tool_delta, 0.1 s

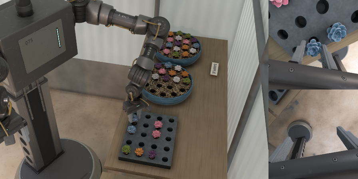R -352 804 588, 0 100 0, -64 0 -77, 110. L 23 1223 1093, 0 100 0, -84 0 -55, 36. Base. Camera 1289, 1 69 73, 100 -2 0

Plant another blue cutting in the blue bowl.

R500500500 L495486455500500501499 B500500500
